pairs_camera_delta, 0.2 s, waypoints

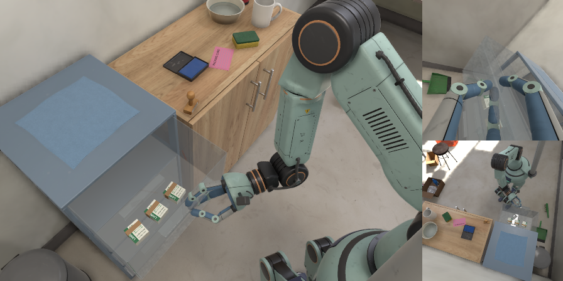R -42 165 709, -92 39 -1, -36 -85 39, 12, tips 0 -9 144, 19 11 146, -7 8 146. Camera 1524, 4 -58 -82

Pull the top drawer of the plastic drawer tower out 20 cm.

position x=+2 y=+1 z=+1 rotation rx=+0.2 ry=+0.6 rz=-0.2 grip=+5 thumb thumb_x=+0 thumb_y=-4 thumb_z=+0 index index_x=+3 index_y=+2 index_z=+0 middle middle_x=-3 middle_y=+1 middle_z=+0
